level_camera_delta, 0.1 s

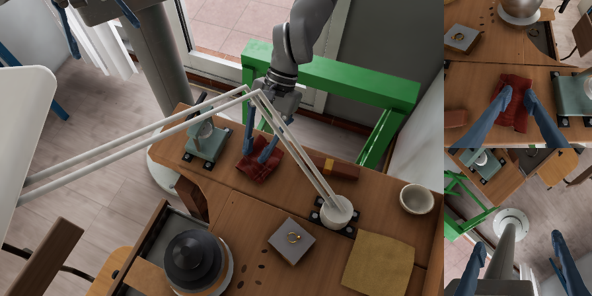R -304 490 553, 0 100 0, -84 0 -54, 124. L -2 696 366, -34 78 -52, -83 1 55, 24. Camera 731, -10 87 48, 99 11 0

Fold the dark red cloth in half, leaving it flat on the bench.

R500500500500500500500 L499504500502504500500
